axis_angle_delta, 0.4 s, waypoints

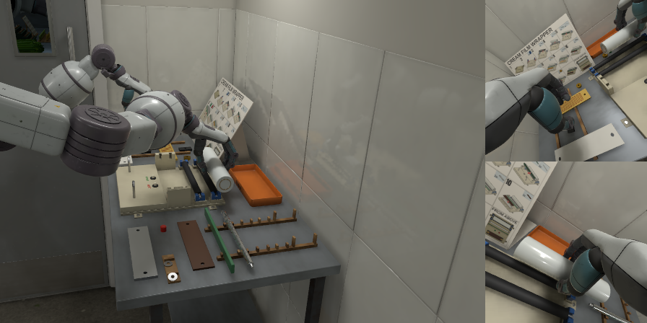R 835 126 903, 11 0 -99, 99 0 11, 50, tips 21 22 153, 34 92 154, 9 93 154. L 623 473 970, 0 0 -100, -100 -1 0, 41, tips 21 -28 153, 33 -89 154, 9 -89 154. Base. Camera 523 -1140 1476, 28 88 -39, 96 -28 5

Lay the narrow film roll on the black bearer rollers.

right position: -3.8 6.7 -1.1; rotation: -0.05 1.00 0.06 5.7; gripper: 3.5; thumb: 0.1 2.1 -0.4; index: -0.1 -1.1 -0.2; middle: 0.0 -1.1 -0.3
left position: 0.0 0.0 0.0; rotation: -0.69 -0.72 -0.10 0.1; gripper: 4.1; thumb: 0.0 0.0 0.0; index: 0.0 0.1 0.0
base: 0.0 0.0 0.0
